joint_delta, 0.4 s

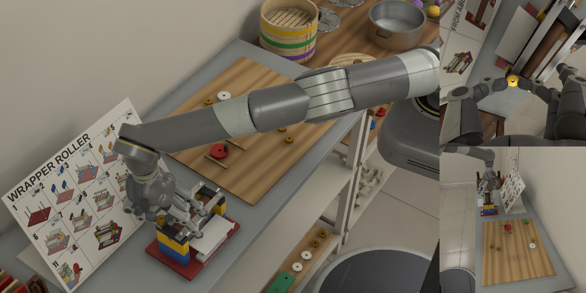R joints -64 72 -46 57 19 86 160, 562 474 143, -6 -10 -99, -94 -34 9, 17, tips 0 -21 157, 30 96 176, 0 19 160, -30 94 176. Torso joints 913. Base. Camera -48 1265 1397, 34 -61 -71, -88 -47 -2

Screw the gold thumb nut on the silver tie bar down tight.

R531477581496427472188507t500496500i500500500m500504500r500500500 B500500500
